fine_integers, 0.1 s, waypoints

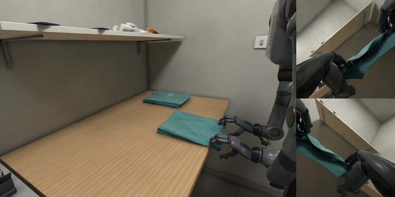R 254 -89 790, 81 -2 -58, 58 -3 81, 64, tips 17 9 123, 27 89 124, 6 90 125, -16 87 121. L 261 113 786, 81 -2 -59, -59 2 -81, 67, tips 17 -5 124, 27 -89 124, 6 -89 124, -16 -87 121. Base. Camera 192 833 1251, 49 -81 -31, -86 -51 -3
25430,-8895,78957,16807,16206,8409,6412,1676,883,12337,2745,8919,12422,560,8970,12486,-1620,8716,12085,26142,11339,78593,-16357,16830,-8482,6719,1729,-500,12366,2740,-8866,12429,560,-8873,12429,-1620,-8735,12138,0,0,0

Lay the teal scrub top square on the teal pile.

25978,-9036,78957,16179,15593,9031,6534,1676,595,12337,2745,8619,12522,560,8715,12449,-1627,8696,12085,26625,11327,78616,-15740,16201,-9101,6123,1729,-1200,12366,2740,-8366,12429,560,-8673,12429,-1620,-8435,12138,-78,0,-2
